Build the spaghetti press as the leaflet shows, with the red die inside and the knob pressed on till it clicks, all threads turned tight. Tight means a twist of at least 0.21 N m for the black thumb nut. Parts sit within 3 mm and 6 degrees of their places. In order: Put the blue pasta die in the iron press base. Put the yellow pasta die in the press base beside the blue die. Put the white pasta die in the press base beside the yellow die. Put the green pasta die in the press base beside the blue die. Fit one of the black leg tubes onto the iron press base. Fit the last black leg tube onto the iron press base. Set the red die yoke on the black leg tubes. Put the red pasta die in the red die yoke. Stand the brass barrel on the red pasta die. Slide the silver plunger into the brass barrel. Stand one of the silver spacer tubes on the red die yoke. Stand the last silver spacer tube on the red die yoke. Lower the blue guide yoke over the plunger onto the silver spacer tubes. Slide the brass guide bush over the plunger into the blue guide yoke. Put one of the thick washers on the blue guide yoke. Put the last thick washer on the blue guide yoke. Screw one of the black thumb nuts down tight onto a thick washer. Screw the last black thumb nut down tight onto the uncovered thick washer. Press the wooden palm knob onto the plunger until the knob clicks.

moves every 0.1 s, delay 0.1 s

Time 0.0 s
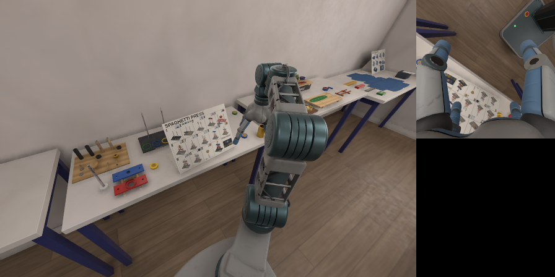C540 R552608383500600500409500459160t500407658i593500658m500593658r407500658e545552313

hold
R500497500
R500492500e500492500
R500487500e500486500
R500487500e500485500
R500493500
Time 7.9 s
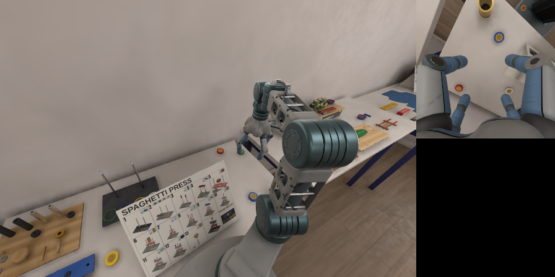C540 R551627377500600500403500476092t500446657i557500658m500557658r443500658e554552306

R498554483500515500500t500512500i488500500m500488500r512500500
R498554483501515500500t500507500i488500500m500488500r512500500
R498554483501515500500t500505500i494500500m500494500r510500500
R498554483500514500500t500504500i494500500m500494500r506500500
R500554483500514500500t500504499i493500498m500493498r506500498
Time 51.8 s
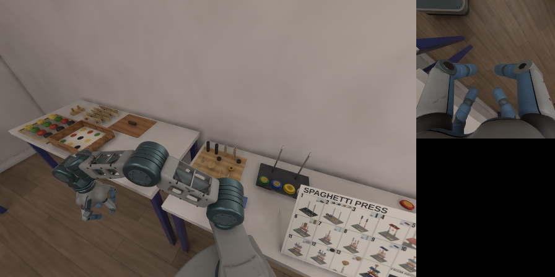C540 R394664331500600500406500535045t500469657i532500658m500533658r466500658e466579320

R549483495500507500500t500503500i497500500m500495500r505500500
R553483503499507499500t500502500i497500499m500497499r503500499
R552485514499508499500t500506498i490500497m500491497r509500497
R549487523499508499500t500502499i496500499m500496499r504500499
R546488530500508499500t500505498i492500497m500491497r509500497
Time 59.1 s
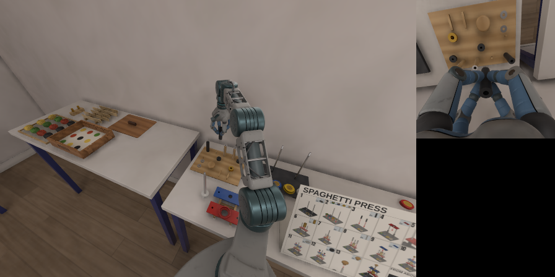C540 R523634428500600500476499597015t500483657i517500657m500517657r483500657e537571356

R535467472499498500500e529492476
R538471471499498500500e528490474
R541473471499498500500
R541475471499498500500
R541477472499497500500
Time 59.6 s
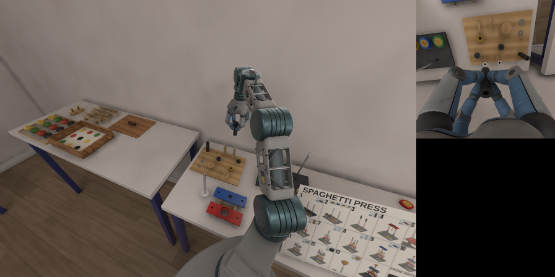C540 R543617414500600501473499596015t500483657i517500657m500517657r483500657e551565342

R543478471
R545480471500498500500
R546483472500498500500
R547486474499498499500
R549490476499498499500
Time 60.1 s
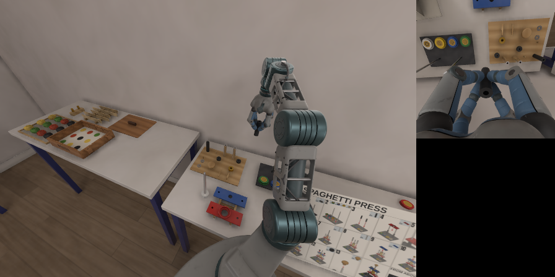C540 R566607399500600501469499595015t500483657i517500657m500517657r483500657e562559328

R551494477500498500500
R552498479500498500500
R552503482500498500500e524505491
R553509486499498500500
R554513487500498500500
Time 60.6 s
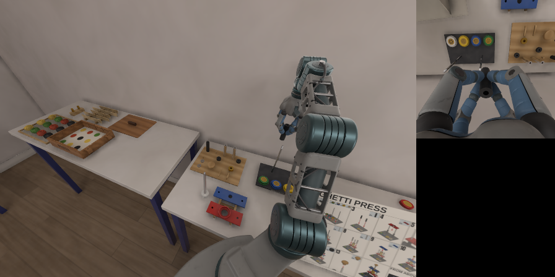C540 R593605388500600500465499594015t500483657i517500657m500517657r483500657e574560321

R551515489500498499500
R545516491500498499500
R536518493e519510499
R525519495500499500500
R514515497
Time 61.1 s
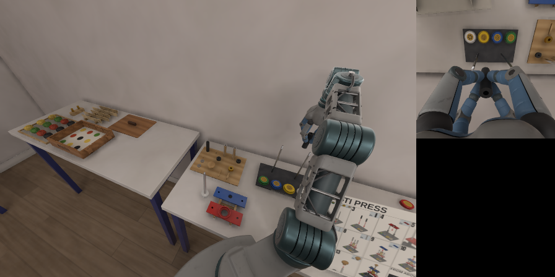C540 R617614383500600500462500592015t500483657i517500657m500517657r483500657e584565321

hold
hold
hold
hold
R500500500
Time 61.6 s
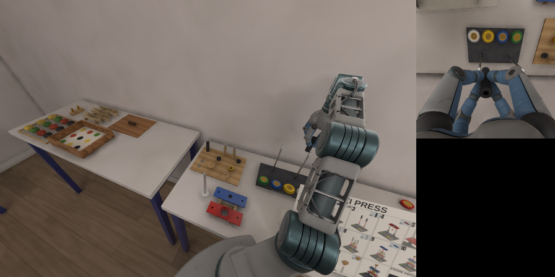C540 R619617382500600500461500592015t500483657i517500657m500517657r483500657e584565321

R502500500
R505501500
R506501500
R505501500
R505500500
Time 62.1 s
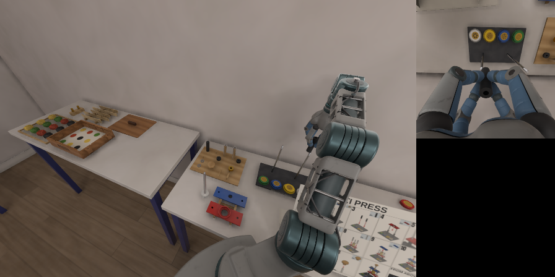C540 R621617382500600500461500592015t500483657i517500657m500517657r483500657e585566321

R506500500
R506501500
R505501500
R503502500
R501504500
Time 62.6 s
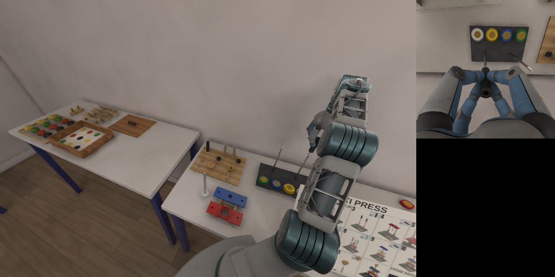C540 R624618382500600500461500592015t500483657i517500657m500517657r483500657e587567322

R500505500
R500504500
R500504500
R500504500
hold
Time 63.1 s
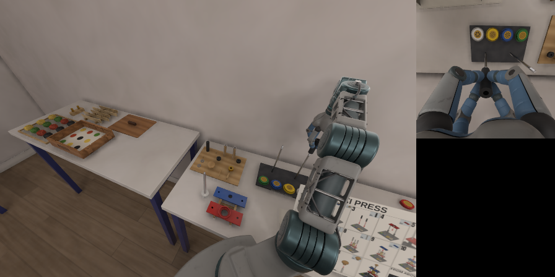C540 R624620382500600500462500592015t500483657i517500657m500517657r483500657e587567322

R499501500
hold
hold
R500500500
R501505500t500508496i486499492m500486493r515499492
R501511500t500507496i488499493m500488494r513499493
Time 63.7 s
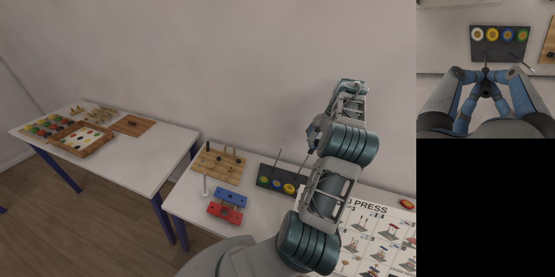C540 R624621382500600500461500592015t500483657i517500657m500517657r483500657e587567322

R501517500t500506497i489499494m500490495r511499494
R500521500502500499500t500505498i490499496m500491496r510499495e501496493
R500524499507500497500i491499496r510499495
R499525498513500495500t500505498i492499496m500492496r509499495
R499525498517500494500t500505498i492499496r508499496
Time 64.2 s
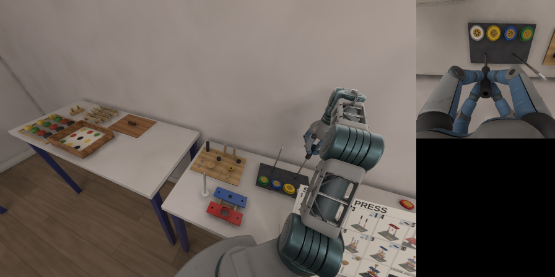C540 R624632382503600506461496592016t500483657i518500657m500518657r483500657e586564314

R499525498517500493500i492499496r508499495
R499526498517500493500i493499497m500492497r509499496
R499526499517500493500t500504498i493499497r509499495
R500526499518500494500i494499497m500492496r509499495
R500526499518499493500t500502500i496499499m500494497r507499497
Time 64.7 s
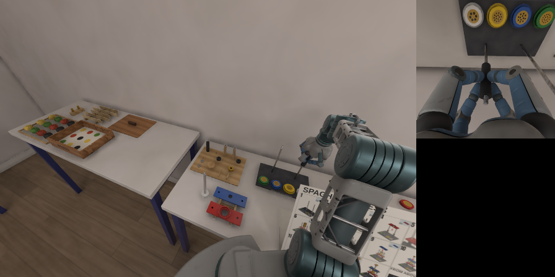C540 R624645382515593534460474588017t500483657i517500656m500519658r482500657e583559299

R500527499518500493500t500502500i496499499r507499497
R500527500517500493500i496499499
R500530500511500496500i496499499m499492496r508499496
R500534501505500498500
R500534502
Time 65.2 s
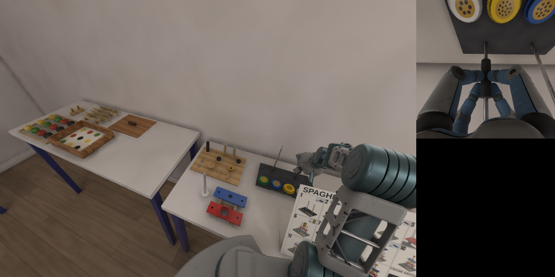C540 R624660381523580556456457579019t500483657i518500657m500520659r481500658e584562298

R501528502i495500498m499491495r509500495
R501520502t500503499i494500498m499490495r511500495
R501515502i495500498m499492496r508500496e504509505
R501509502t500501500i499500500m500497499r503500499
R501504502t500499500i501500500m500501500r499500500
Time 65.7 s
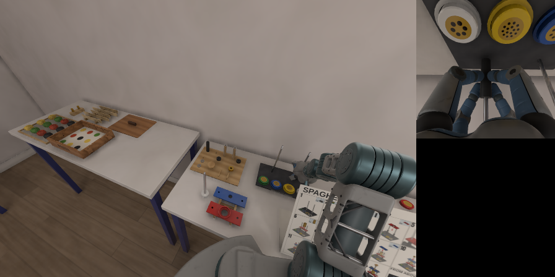C540 R624672381523580556456457579019t500483657i518500657m500521658r480500658e587567302

R501502502500500500500t500496500i504500500m500503500r497500500
Rt500494500i506500500m500505499r495500499
Rt500490500i510500500m500507499r492500499
Ri508500501m500505499r495500500
Rt500496500i503500501r497500500
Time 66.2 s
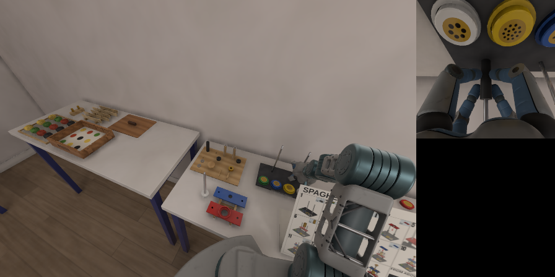C540 R624673381523580556456457579034t500474657i526500657m500527658r474500658e587567303

R500500500m500500499
R500499500t500501500m500499500
R500491500
R500481500
R499470500
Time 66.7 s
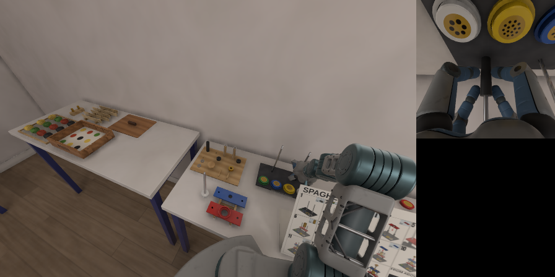C540 R624669381523580556456457579036t500472657i528500658m500527658r472500658e586565301

R500462500
R500456501497500501500
R500452502493500503500
R501450503488500505500
R501450503485500506500
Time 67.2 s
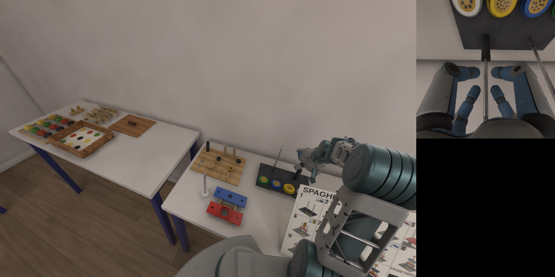C540 R624646382520585548457463583036t500473657i528500658m500527658r472500658e581558293

R501452503483500507500
R500456503484500507500
R495463503489500504500
R486471504494499502500
R471480506497499501500e491498503
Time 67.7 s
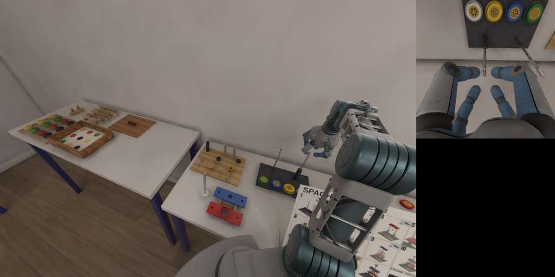C540 R621625382512595529460478589036t500473657i527500658m500527658r472500658e580557300

R458489509497499501500e487498502
R451498511497500501500
R448504512496500501500
R447508514496499502500
R448509516497499502500
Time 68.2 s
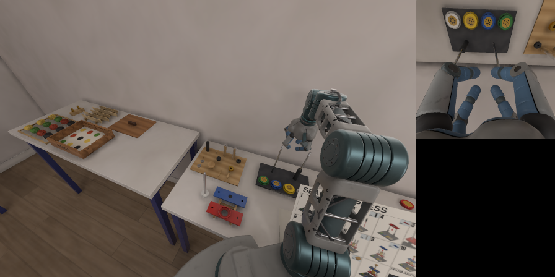C540 R596624388509597523459482590036t500473657i527500658m500527658r472500658e572556303

R450510519497499501500
R451511522497499501500
R452512525497499501500
R454512527497499502500
R456513529497499502500
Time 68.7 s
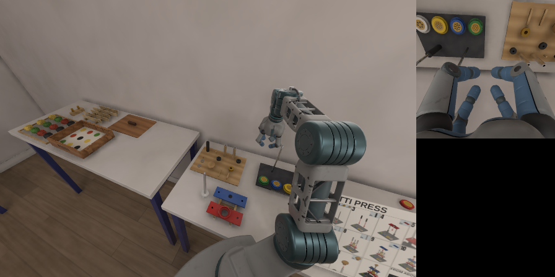C540 R571630400507598518458486590036t500473657i527500658m500527658r472500658e564558317

R457514530497499501500
R457515530497499501500e481515538
R456515529497499501500e480517537
R457516528497500501500
R456518528497500501500
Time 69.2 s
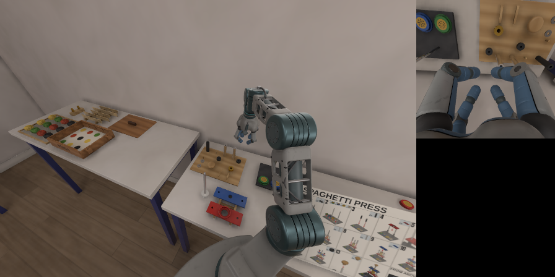C540 R547638415504599512457491590036t500473657i527500658m500527658r472500658e553566337

R456519527497499501500
R456519526498499502500
R456520525498499502500
R456521525498499501500
R456522525497499501500
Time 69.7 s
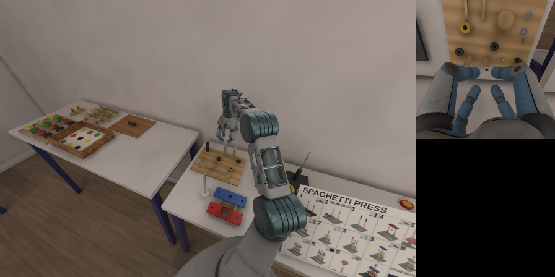C540 R524649429502600506456496590036t500473657i527500658m500527658r472500658e538577355

R457521524497499501500
R460521522498499501500e471532528
R464520519498500501500
R472518515499500501500
R480514511499499501500
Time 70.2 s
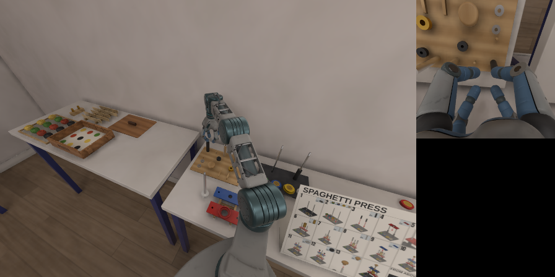C540 R504659440501600500456500590036t500473657i527500658m500527658r472500658e523592370

R490508506
hold
hold
hold
hold
